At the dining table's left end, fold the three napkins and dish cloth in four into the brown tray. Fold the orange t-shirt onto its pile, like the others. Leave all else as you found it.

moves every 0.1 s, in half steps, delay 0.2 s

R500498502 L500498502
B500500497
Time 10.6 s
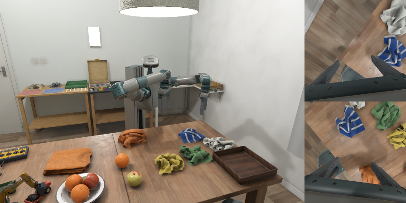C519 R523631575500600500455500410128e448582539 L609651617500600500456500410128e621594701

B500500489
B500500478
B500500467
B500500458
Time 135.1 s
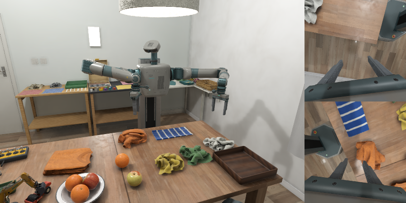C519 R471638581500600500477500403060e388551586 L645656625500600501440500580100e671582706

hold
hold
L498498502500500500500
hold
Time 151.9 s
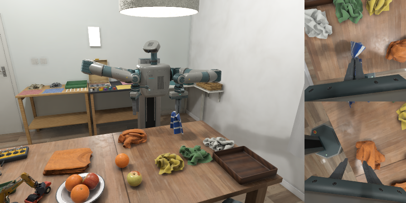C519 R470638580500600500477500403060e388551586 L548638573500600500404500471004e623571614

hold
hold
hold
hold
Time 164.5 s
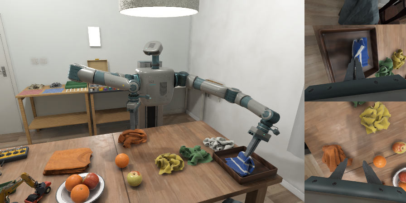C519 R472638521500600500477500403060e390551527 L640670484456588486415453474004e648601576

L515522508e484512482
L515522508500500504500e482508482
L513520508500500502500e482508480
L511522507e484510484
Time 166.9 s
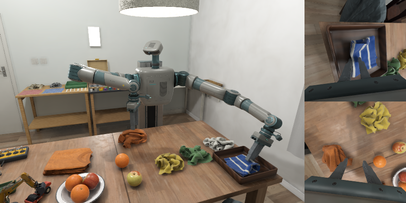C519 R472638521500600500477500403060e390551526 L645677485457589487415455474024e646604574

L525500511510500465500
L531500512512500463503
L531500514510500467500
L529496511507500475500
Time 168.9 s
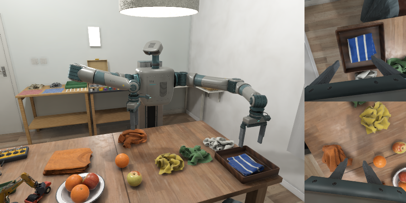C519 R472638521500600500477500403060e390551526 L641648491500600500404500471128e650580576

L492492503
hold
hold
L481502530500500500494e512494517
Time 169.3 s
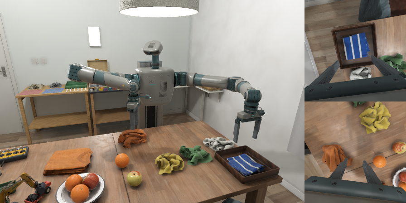C519 R472638521500600500477500403060e390551526 L637645491500600500404500471128e650579576

L463506556500500500489e528498539
R500498502 L451508577
L451508581500500502494
L448512583
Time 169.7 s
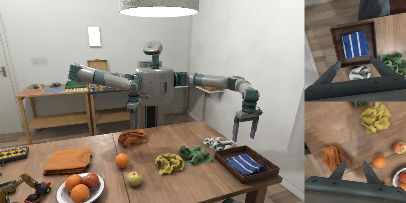C519 R472638521500600500477500403060e390551526 L633645497501600500404500471117e654579582

L449512581502500502495
L447510581
L447510581502500500494e520504536
L448510583e518504534
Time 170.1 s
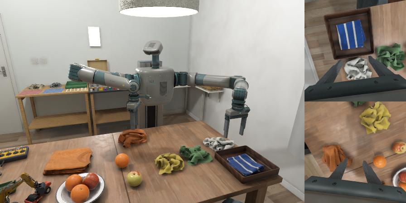C519 R473638521500600500477500403060e390551526 L624648513500600500404500471106e660580590

Re504498498 L451508577e517502532
L466506554e510504519
Re502506498 Le503502508
L495500509
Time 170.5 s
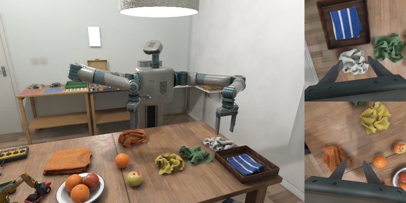C519 R473638521500600500477500403060e390550526 L616649524501600499404500471100e663581596

hold
hold
L492502497500486500493
L487508492500470500486
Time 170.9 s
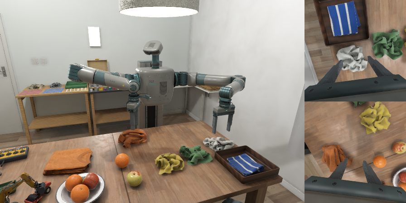C519 R472638521500600500477500403060e390551526 L615650526500600500404500471100e663580597

L483512488500460500500
L483514488500456500493
L483514488500456500500
L483514490498456500492
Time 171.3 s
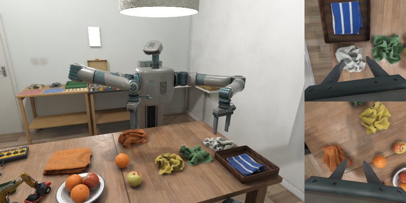C519 R472638521500600500477500403060e390551526 L613652524500600501412500452079e661582594

L483516490498456500500
L483516490500456502493
L483518490500454502500e490506481
L485518490500454500493
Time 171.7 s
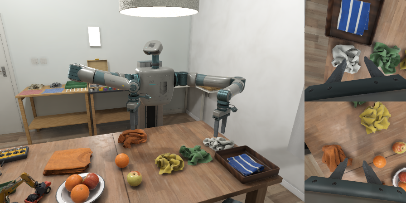C519 R472638521500600500477500403060e390551526 L610655522500600500429500430064e660584591

L485518492500456500500
L485516492500456500493
L485518492498456500500
L485518492498456500496
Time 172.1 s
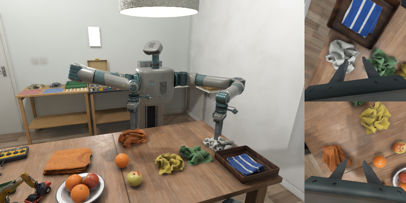C519 R472638521500600500477500403060e390551526 L607658521500600501448500415050e658585588

L485520494500458500500
L486520496500460500495
L486522496500460500500
L487522494500460500496
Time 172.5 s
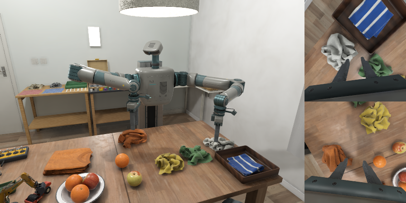C519 R472638521500600500477500403060e390551526 L604662519500600500475500403041e657587586

L487522494500460500500e490512485
L487522494500460500495e490508485
L486524496498462500500
L486526496498462500496
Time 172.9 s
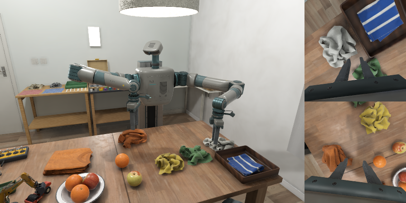C519 R472638521500600500477500403060e390551526 L602666518500600500497500400032e655589584

L486526496500462500500
L488524497500462500500
L492516499500474500500
hold
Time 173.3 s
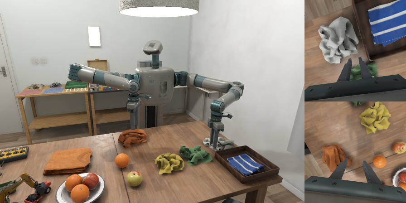C519 R472638521500600500477500403060e390551526 L600671517500600500523500403028e654592582

hold
hold
L504512504
L507524507
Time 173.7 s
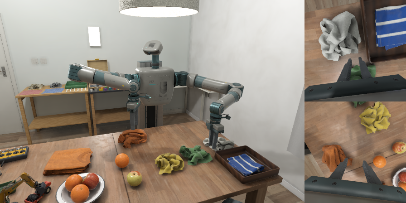C519 R472638521500600500477500403060e390551526 L599672517500600500529500404028e654593581

L511530509500498500500
L515524510
L519516508
L521508508498500500500
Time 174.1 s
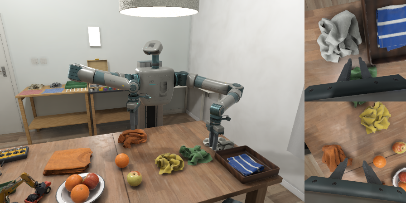C519 R472638521500600500477500403060e390551526 L601676518500600500529500404028e654595583

L523504509
L525502509
L517500508
L509500505
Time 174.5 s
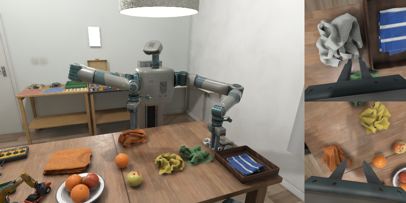C519 R472638521500600500477500403060e390551526 L605678519500600500529500404028e656596586

hold
hold
hold
hold
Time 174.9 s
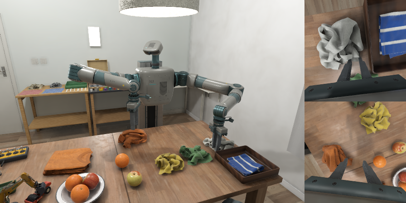C519 R472638521500600500477500403060e390551526 L606678520500600500529500404028e657596587

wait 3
L500504500
L500508500
L500512502
L500512502
L500512502
L500510500
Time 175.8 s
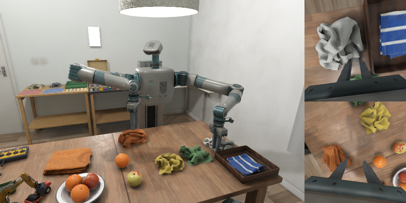C519 R472638521500600500477500403060e390551526 L606680519500600500529500404028e657597587

L500508500
L500508502
hold
L500504502500500500495
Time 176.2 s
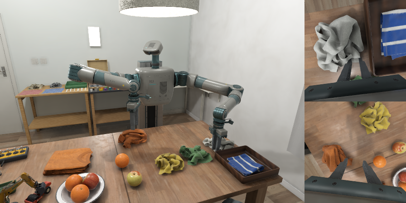C519 R472638521500600500477500403060e390551526 L606682519500600500529500404028e656598587

hold
hold
hold
hold
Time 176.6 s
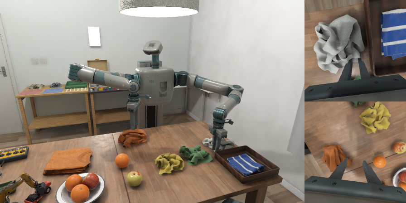C519 R472638521500600500477500403060e390551526 L606682519500600500529500404023e656598586

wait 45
L500504502500500500494
hold
hold
hold
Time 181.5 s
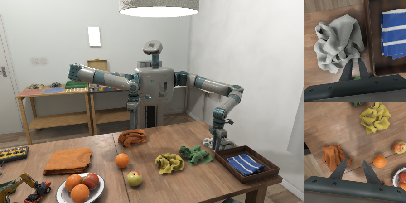C519 R472638521500600500477500403060e390551526 L606682519500600501529501404017e656598586

L500504502498500500495
hold
hold
hold
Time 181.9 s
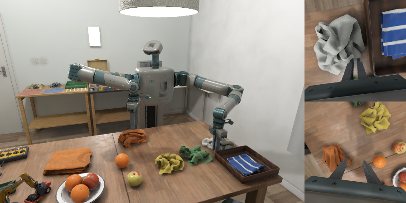C519 R472638521500600500477500403060e390551526 L606682519500600501529500404013e656598586

L500504500500500500494
L500504500500500500494e498496496
L500504502498500500495
L500504502
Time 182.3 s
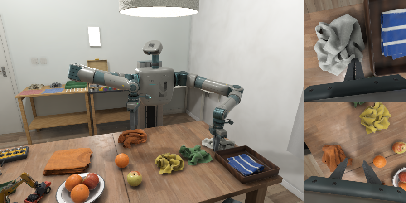C519 R472638521500600500477500403060e390551526 L606682519500600501529501404003e656598586

hold
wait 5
L500494502
L500484502500502502525
L496476500
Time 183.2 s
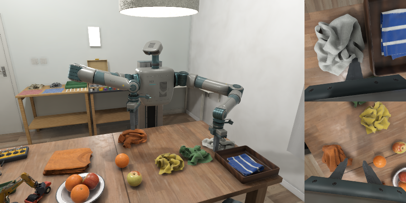C519 R472638521500600500477500403060e390551526 L606682519500600500529500404000e656597586

L492472497500500500532
L487472494500500500500
L483476490
L487484490
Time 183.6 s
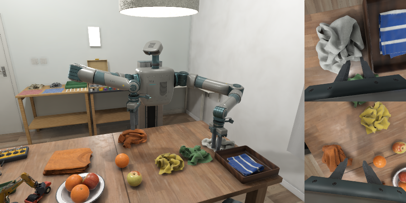C519 R472638521500600500477500403060e390551526 L605678519500600500529500404050e656595585

L492492495
hold
hold
L504500500501500492489
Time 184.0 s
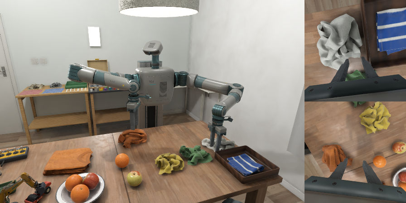C519 R472638521500600500477500403060e390551526 L603676517500600500529500404050e655594584

L506502499504500484479
L508504499504500478500
L510504499504500478489
L512504501504498478500
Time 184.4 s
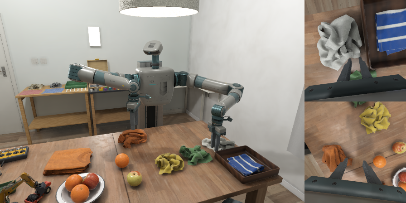C519 R472638521500600500477500403060e390551526 L604676517507600502529500404029e653594580

L512504503504498478504
L509508505504500484500
L509510505503500492504
L509512509
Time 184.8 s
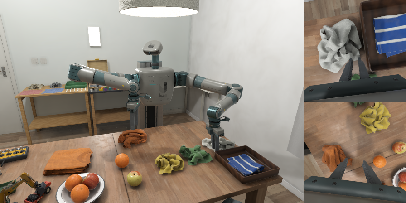C519 R472638521500600500477500403060e390551526 L606677517518598504529499404022e649594576

L511512511
L507508509
hold
hold
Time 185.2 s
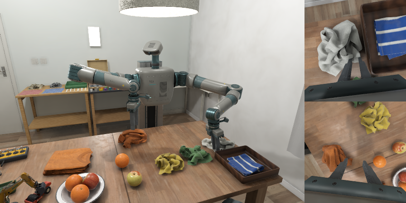C519 R472638521500600500477500403060e390551526 L608680518520598505529499404026e650595577

hold
L502504502498502500500
L502506500
L502508502e496500496
L500506502
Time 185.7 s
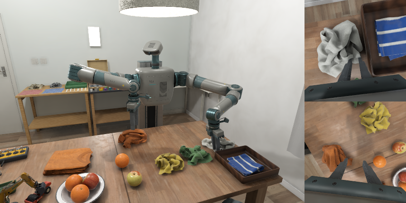C519 R472638521500600500477500403060e390551526 L608680518520598505529499404026e650595577

L500506502
hold
hold
L500504502504498500500
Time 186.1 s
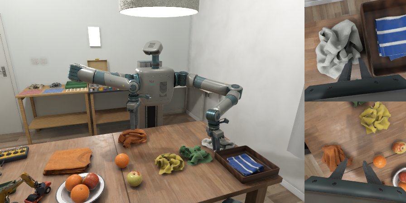C519 R472638521500600500477500403060e390551526 L608681518520598504528498404026e650595577

L500504502506498501493
hold
hold
L500504502
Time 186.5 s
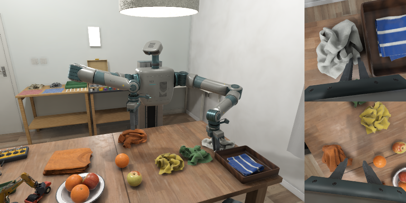C519 R472638521500600500477500403060e390551526 L608681518520598507529501404019e649595576

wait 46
L500504502500500500493
hold
hold
hold
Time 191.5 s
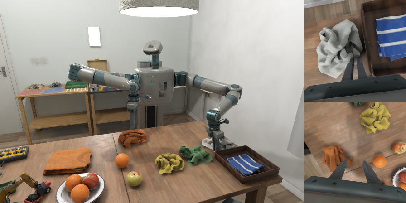C519 R472638521500600500477500403060e390551526 L608681518520598507529501404012e649595576

L500504502500500500494
L500504502500500500494
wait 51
L498494502500500504500
L496484502497500508500
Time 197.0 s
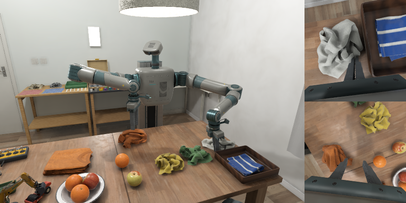C519 R472638521500600500477500403060e390551526 L608681518520598507529501404004e649595576

L496474504497500512500
L494464503497500512495
L493460505497500512500
L492458503497502510500
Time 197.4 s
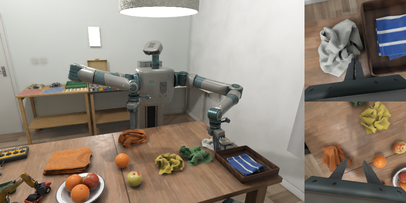C519 R472638521500600500477500403060e390551526 L607678518515599505529501404002e651594578

L491456505497504510500
L491452507497508508500
L491446509497510508500
L491442511499512506500e509472511
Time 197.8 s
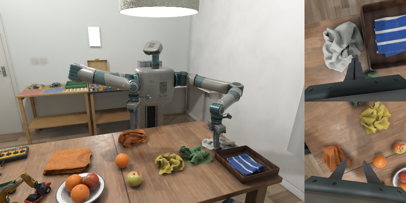C519 R472638521500600500477500403060e390551526 L606669519508600503526501403002e654591581

L487440513499512508500e509470511
L484436514499512508500e507468509
L484434514499510508500
L484430514499510506500
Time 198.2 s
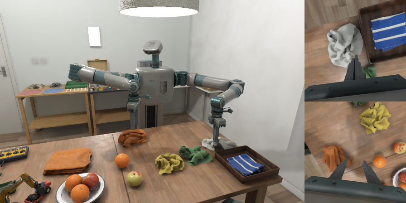C519 R472638521500600500477500403060e390551526 L603659521504600501519501402002e656585584

L485430512499510506500
L483430512499512506500
L481428510500516504500
L477428509500520502500
